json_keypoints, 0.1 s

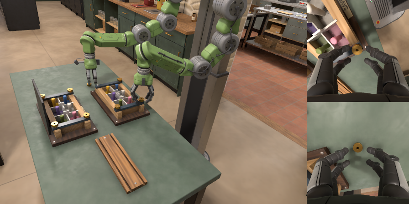R 554 -313 40, 0 0 -100, -27 -96 0, 44, tips 18 -30 147, 18 30 147, -18 30 147, -18 -30 147. L 438 80 96, 0 0 -100, -85 52 0, 37, tips 18 26 147, 18 -27 147, -18 -26 147, -18 26 147. Base. Camera 964 850 697, -51 -66 -55, -82 57 9
{"right": {"points": [553.3, -313.3, 159.6, 562.1, -282.3, 39.7, 545.1, -343.7, 39.5], "thumb": [18.3, -29.9, 146.7], "index": [18.4, 29.8, 146.8], "middle": [-18.4, 30.2, 146.9], "ring": [-18.4, -29.9, 146.8]}, "left": {"points": [438.1, 79.7, 216.5, 414.2, 94.6, 96.5, 462.5, 64.9, 96.5], "thumb": [18.3, 26.1, 146.9], "index": [18.4, -26.6, 146.9], "middle": [-18.4, -25.8, 146.5], "ring": [-18.4, 25.9, 146.7]}, "base": [0.0, 0.0, 0.000]}

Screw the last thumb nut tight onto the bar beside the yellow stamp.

{"right": {"points": [553.1, -313.2, 159.8, 561.8, -282.2, 39.9, 544.8, -343.7, 39.7], "thumb": [18.3, -29.8, 146.7], "index": [18.4, 29.9, 146.8], "middle": [-18.4, 30.3, 146.9], "ring": [-18.4, -29.9, 147.0]}, "left": {"points": [433.4, 86.2, 213.2, 405.0, 88.6, 93.2, 461.7, 84.3, 93.2], "thumb": [18.8, 26.3, 146.8], "index": [18.4, -26.4, 146.9], "middle": [-18.4, -26.0, 146.6], "ring": [-18.4, 25.3, 146.6]}, "base": [-0.1, 0.0, 0.000]}
